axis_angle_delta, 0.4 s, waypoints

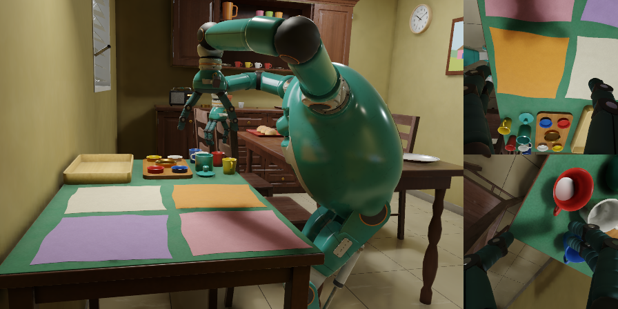R 404 -287 875, 1 -1 -100, 63 77 0, 72, tips 0 -45 145, 12 44 146, -12 44 146. L 393 298 1002, 0 0 -100, 96 26 0, 126, tips 0 75 145, 12 -74 147, -12 -74 147. Base. Camera 302 1339 1105, 2 -98 -17, -100 -3 4

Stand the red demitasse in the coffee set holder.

right position: -1.0 6.9 -0.9; rotation: -0.01 0.00 1.00 21.8; gripper: 7.2; thumb: 0.0 0.0 0.0; index: 0.0 0.0 0.0; middle: 0.0 0.0 0.0
left position: 0.0 0.0 0.0
base: 0.0 0.0 0.0
